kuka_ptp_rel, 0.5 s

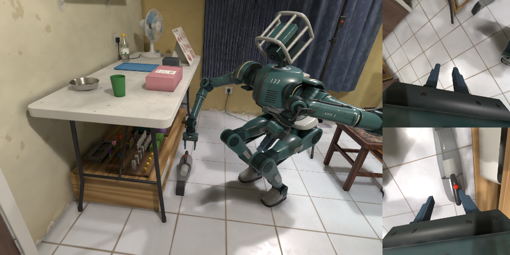R joints 50 57 -104 80 70 -41 -20, 361 -386 234, 1 0 -100, 82 -57 1, 60. L joints 130 84 -119 123 94 -73 -43, 417 329 668, 37 -20 -91, -92 -19 -34, 30. Torso joints 18. Base. Camera 1038 859 1153, -42 -78 -47, -89 46 4

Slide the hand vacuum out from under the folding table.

R: PTP_REL {A1 -7.22, A2 -12.35, A3 3.70, A4 -24.23, A5 12.24, A6 5.02, A7 -16.89}
